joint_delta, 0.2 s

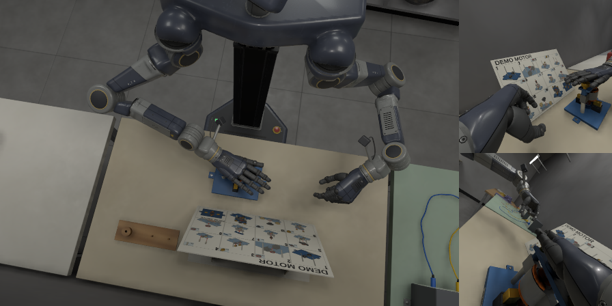R joints 52 66 -112 118 40 -17 19, 377 45 952, 21 47 -86, 33 79 51, 29, tips 55 104 75, 26 143 97, 5 153 102, -18 145 97, -40 123 85. L joints 105 59 -84 106 115 -66 -25, 389 280 1012, 5 -62 -78, -89 34 -32, 23, tips 15 -21 124, 15 -73 126, 7 -43 74, -10 -40 66, -21 -39 59. Torso joints 590. Base. Camera 603 33 2010, -27 -6 -96, -18 98 -1

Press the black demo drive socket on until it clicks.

R499494489486499510496500t500500500i500500500m500501500r500500500l500500500 L498501501499501500501499t500500500i500500500m500500500r500500500l500500499 B500500500
